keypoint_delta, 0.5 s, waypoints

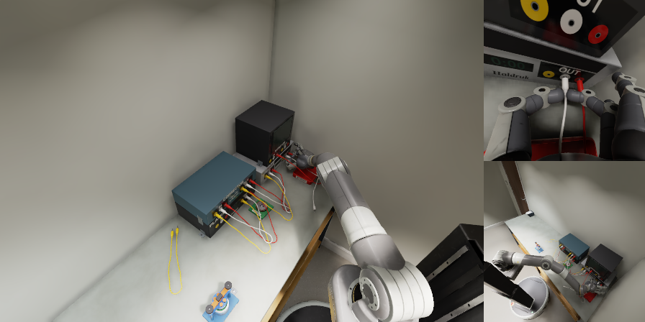R 292 977 1117, -48 52 71, 64 -35 69, 2, tips 0 -13 158, 30 95 176, 0 13 160, -30 95 176. Base. Camera 1017, 0 67 75, 100 1 0

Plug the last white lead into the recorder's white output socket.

R502500502495500495501496502t500492499i500521488m500504499r500524485 B501500502
